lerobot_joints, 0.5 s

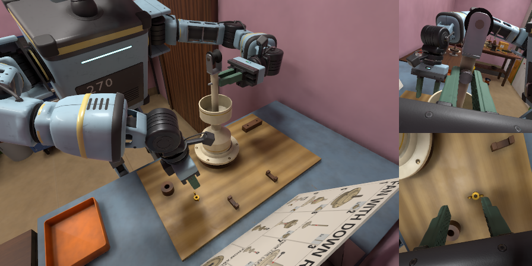R joints 125 16 -115 79 -69 59 -17, 565 -34 108, 2 23 -97, 95 -29 -5, 47. L joints 98 56 -75 91 -7 66 -91, 501 160 306, -16 -99 4, -99 16 0, 19. Torso joints 424. Base. Camera 854 -230 575, -58 48 -66, 69 72 -7
{"right_j1.pos": 125.1, "right_j2.pos": 15.9, "right_j3.pos": -114.5, "right_j4.pos": 79.2, "right_j5.pos": -68.8, "right_j6.pos": 59.1, "right_j7.pos": -16.8, "right_grip.pos": 43, "left_j1.pos": 97.6, "left_j2.pos": 55.8, "left_j3.pos": -75.4, "left_j4.pos": 90.7, "left_j5.pos": -7.4, "left_j6.pos": 65.8, "left_j7.pos": -90.5, "left_grip.pos": 17, "t1.pos": 423.7, "forward.pos": 0.0, "left.pos": 0.0, "turn_left.pos": 0.0}

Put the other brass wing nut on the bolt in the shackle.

{"right_j1.pos": 122.3, "right_j2.pos": 5.3, "right_j3.pos": -121.0, "right_j4.pos": 67.4, "right_j5.pos": -70.0, "right_j6.pos": 65.0, "right_j7.pos": -14.4, "right_grip.pos": 43, "left_j1.pos": 98.0, "left_j2.pos": 55.9, "left_j3.pos": -75.3, "left_j4.pos": 90.9, "left_j5.pos": -7.4, "left_j6.pos": 65.7, "left_j7.pos": -90.3, "left_grip.pos": 0, "t1.pos": 421.7, "forward.pos": 0.0, "left.pos": -0.1, "turn_left.pos": 0.0}
